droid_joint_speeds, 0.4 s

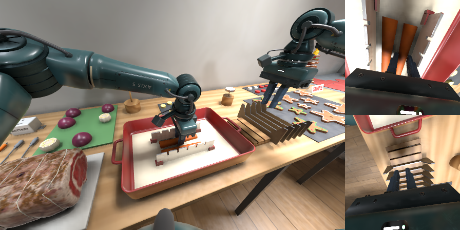R joints 126 60 -105 90 -72 106 -74, 449 -356 150, 1 1 -100, 97 26 1, 18. L joints 116 4 -108 92 -72 76 8, 423 -48 21, 14 4 -99, 96 26 14, 23. Torso joints 252. Base. Head -3 34. Camera 118 -5 338, 82 -5 -56, -5 -100 0

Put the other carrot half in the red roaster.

[0.00, 0.00, 0.00, 0.00, 0.00, 0.00, 0.00, 0.84, -0.01, 0.01, -0.01, 0.02, -0.01, -0.01, 0.01, 0.83, 0.000, 0.000, 0.000, 0.000, 0.00, 0.00]
